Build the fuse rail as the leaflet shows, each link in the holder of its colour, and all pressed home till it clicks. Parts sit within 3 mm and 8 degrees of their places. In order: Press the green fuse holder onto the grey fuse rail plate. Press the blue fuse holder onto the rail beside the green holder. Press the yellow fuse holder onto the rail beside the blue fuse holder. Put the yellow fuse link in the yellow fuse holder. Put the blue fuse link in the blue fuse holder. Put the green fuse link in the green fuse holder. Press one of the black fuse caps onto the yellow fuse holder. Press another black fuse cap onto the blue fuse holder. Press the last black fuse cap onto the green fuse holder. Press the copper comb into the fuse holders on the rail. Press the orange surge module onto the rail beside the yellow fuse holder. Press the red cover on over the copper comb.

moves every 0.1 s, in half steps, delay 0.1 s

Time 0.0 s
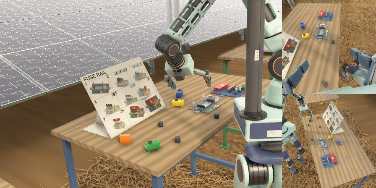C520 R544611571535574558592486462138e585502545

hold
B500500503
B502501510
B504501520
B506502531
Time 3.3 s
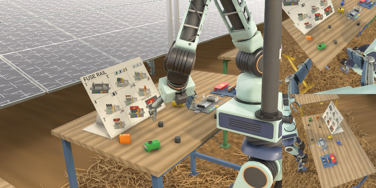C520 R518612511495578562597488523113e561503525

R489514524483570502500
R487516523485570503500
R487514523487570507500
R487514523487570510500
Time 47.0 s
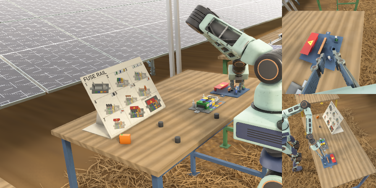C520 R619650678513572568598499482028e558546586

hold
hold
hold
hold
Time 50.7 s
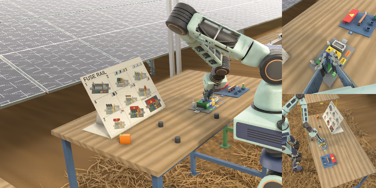C520 R573648644489572569599499517009e535540549

R500502500500500500510
R500500500500500500508
hold
hold
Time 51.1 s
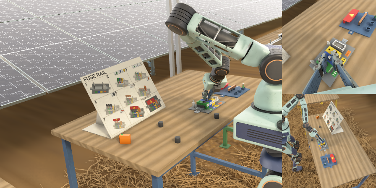C520 R573648644489572569599499517017e535540549

hold
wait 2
R500472500
R506446505500500500511
R532440525500504500500
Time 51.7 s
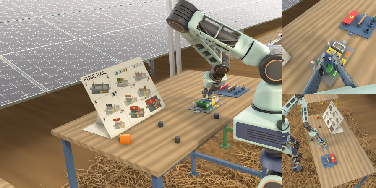C520 R573644644489572569599499517017e536538548

R557448547500510500500
R575462566500514500500
R583476570500514500500
R583486570502514501500
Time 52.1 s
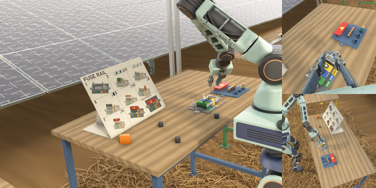C520 R586634655494572569600499509028e546527554

R583490570503514500500
R585494569501514498500
R587496571501514498500
R584498571502514501500e539526564
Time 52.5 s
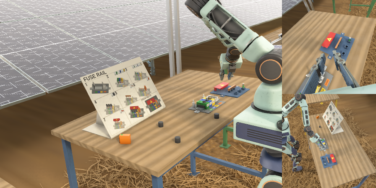C520 R602632669501571570600499500028e555528569

R584500571502514501500e540530562
R583504570503514500500e544530560
R581508566503514500500e545532556
R570516557501512498500
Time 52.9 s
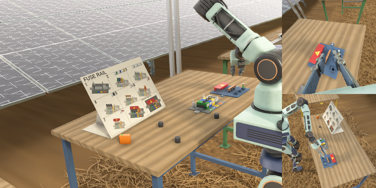C520 R623633686509571570599499488028e566534583

R555522546501510498500
R529524528
R511522511
R500512503
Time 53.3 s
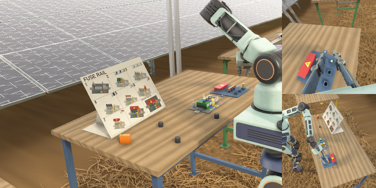C520 R634637695513570570599499483028e573541592

hold
R498502499500502500500
hold
hold
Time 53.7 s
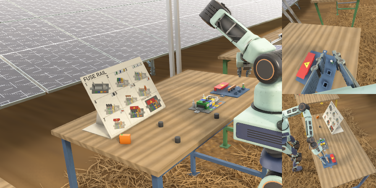C520 R634638695513570570598499482028e573543593

R500520500
R500540500
R499548502
R500544500
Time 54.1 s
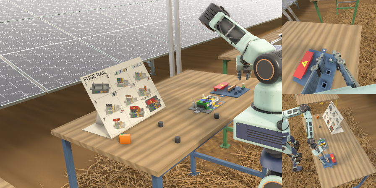C520 R634644695514570570598499482028e572546595

R500532500
R500520500
R500510500
hold
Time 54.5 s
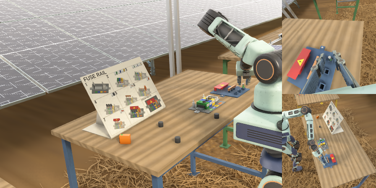C520 R633650695514570570598499482028e571552597

hold
R500500500500500500472
hold
hold
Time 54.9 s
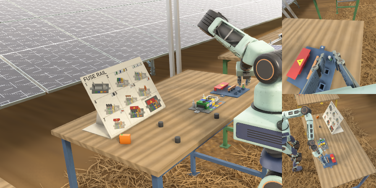C520 R633651695513570570598499482022e571552597

hold
hold
hold
hold
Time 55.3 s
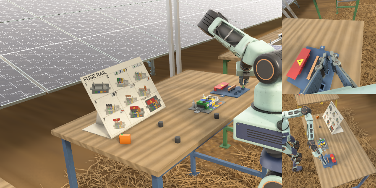C520 R633651695513570570598499482009e571553597

hold
R500474500
R495448496500498500500
R474434477500496500500
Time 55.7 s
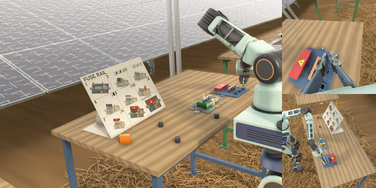C520 R634649695514570570598499482008e571551596

R452438457500492500500
R433452443500490500500
R424470435500488500500
R419482432500488500500
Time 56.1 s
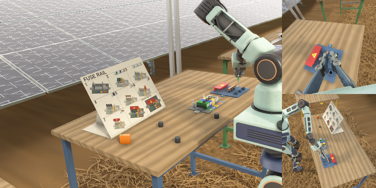C520 R622635685509570571599499488008e566538586

R417486430500488500500e451470433
R420490430500488500500e453474433
R417494430499486502500e457476431
R417496430497486500500
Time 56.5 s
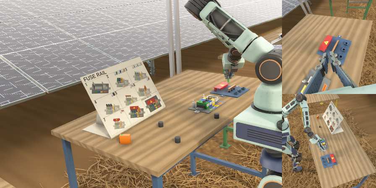C520 R605632670502569572600499498008e555531572

R417496430498488499500
R416498429500488500500
R420500430500488500500
R422506431500486500500
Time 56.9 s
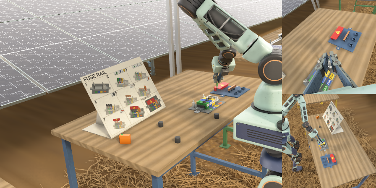C520 R586631654496570572600499507008e547526555

R424510435500488500500
R432516444499490502500
R448522457499492502500
R470524474500494500500
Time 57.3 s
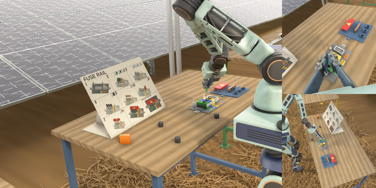C520 R571634640490570571599499515008e541526539

R489524489
R497514498
hold
R500500500
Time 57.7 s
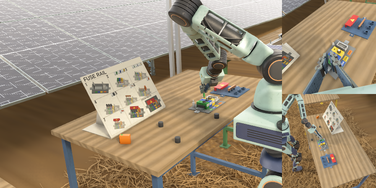C520 R568638638489570571599499517008e537531536

hold
hold
R500506500499500502500
R500514500
R499520502
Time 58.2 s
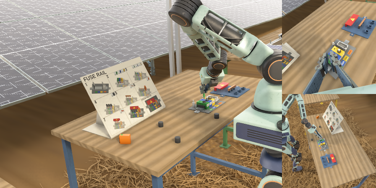C520 R568639638488570570599500517008e537531537

R500524500
R500528500
R502532501
R500532500
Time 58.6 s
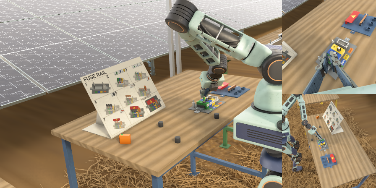C520 R568644638488570570599500517008e534536539

R500526500
R500514500
hold
hold
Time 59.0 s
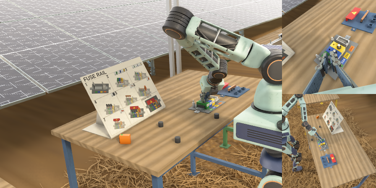C520 R568649638488570571599500517008e531542541

R500502500498500499510
R500500500498500499508
hold
hold
hold
